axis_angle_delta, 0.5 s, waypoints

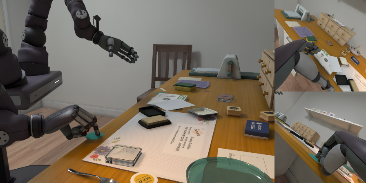R 460 -409 9, 75 24 -62, 59 19 79, 0, tips 22 46 89, 16 44 141, 7 35 80, -9 32 70, -22 31 63. L 527 -1 195, 46 -71 -53, -78 -61 13, 114, tips 15 24 137, 21 -109 141, 4 -109 141, -13 -110 136, -28 -111 118. Camera 585 -1088 307, 0 97 -24, 100 0 -1

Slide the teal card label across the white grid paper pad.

right position: 0.4 -0.2 0.0; thumb: 0.0 0.0 -0.1; index: 0.0 -0.4 -0.2; middle: 0.0 0.0 0.0; ring: 0.0 0.0 0.0; little: 0.0 0.0 0.0
left position: 0.0 0.0 0.0; rotation: -0.78 -0.63 -0.03 0.1
